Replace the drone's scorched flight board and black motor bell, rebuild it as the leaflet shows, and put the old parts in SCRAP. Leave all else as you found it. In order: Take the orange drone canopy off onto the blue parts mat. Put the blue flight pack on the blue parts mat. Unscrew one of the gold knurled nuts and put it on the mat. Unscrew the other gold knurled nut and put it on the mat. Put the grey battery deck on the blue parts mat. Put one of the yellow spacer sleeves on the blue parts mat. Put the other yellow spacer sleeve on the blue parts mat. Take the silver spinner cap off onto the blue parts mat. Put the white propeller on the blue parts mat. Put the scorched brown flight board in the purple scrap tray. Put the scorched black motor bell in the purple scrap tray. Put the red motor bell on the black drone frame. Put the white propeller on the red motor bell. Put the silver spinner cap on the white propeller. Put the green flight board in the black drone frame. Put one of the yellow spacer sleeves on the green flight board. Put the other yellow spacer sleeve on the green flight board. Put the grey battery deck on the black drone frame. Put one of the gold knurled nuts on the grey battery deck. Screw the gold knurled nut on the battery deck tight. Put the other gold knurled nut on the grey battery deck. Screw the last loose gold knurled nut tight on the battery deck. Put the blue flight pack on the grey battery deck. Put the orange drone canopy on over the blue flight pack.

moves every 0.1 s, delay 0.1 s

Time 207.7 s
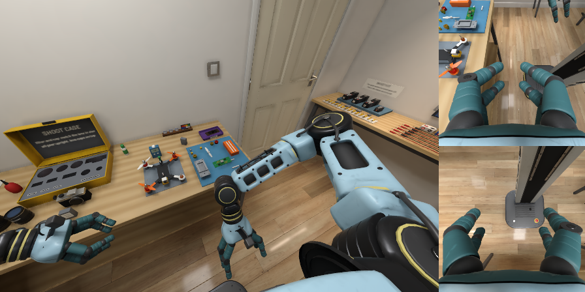C541 R521633277525581446409500458100t519442631i519558631m481558631r481442631e573555325 L423615287572562532541500409025t519521631i519479631m481479631r481521631e381561195

R500505501e499505500 L501505501e500506502
R500509500e500510500 L500509500e500510501
R501513499e500514500 L501512499e500514500
R501516499e500517500 L501516499e500518500
R501520499e500520500 L501519499e500520501
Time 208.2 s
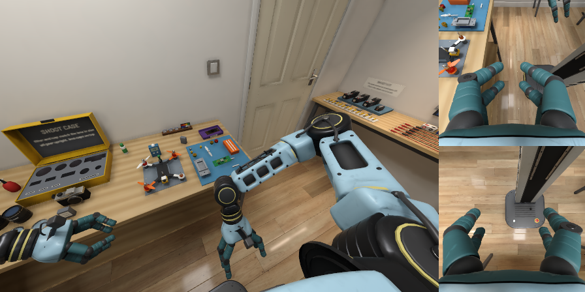C541 R521634277525581446409500458100t519442631i519558631m481558631r481442631e573555325 L423616287572562532541500409025t519521631i519479631m481479631r481521631e381561195

R501524499e499522500 L501524499e500522502
R501524500e498522500 L501524499e500521502
R501522500e499520500 L501522499e499520501
R501523499e499522500 L501522499e500523501
R501522499e500522500 L501521499e500523501
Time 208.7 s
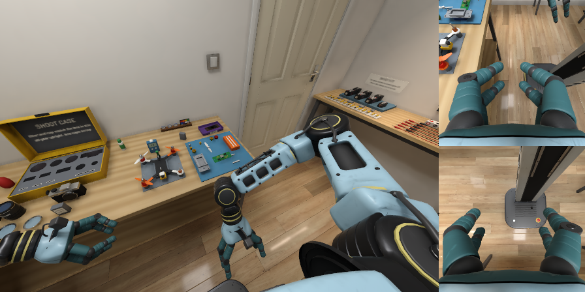C541 R521635277525581446409500458100t519442631i519558631m481558631r481442631e573555325 L423617287572562532541500409025t519521631i519479631m481479631r481521631e381561195

R501521499e500521500 L501520499e500522501
R501519500e500520500 L501519500e500521501
R501519499e500520500 L501519500e500521501
R501520499e500520500 L501520499e500520501
R501519499e500519500 L501519499e499518501
